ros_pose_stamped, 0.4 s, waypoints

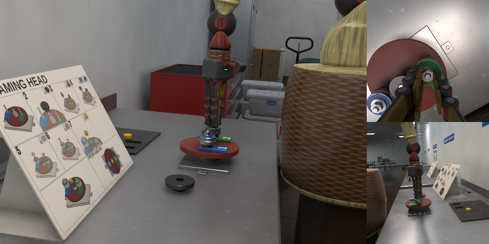R 392 11 115, 0 -1 -100, -54 -84 0, 16. Camera 264 1150 373, 19 -95 -23, -98 -20 5
pose: {position: {x: 0.3918, y: 0.0106, z: 0.1153}, orientation: {x: 0.959, y: -0.282, z: 0.001, w: 0.002}}
gripper: {position: 0.0155}

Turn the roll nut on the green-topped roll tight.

pose: {position: {x: 0.3961, y: 0.0128, z: 0.1158}, orientation: {x: 0.727, y: -0.686, z: 0.002, w: -0.003}}
gripper: {position: 0.0067}
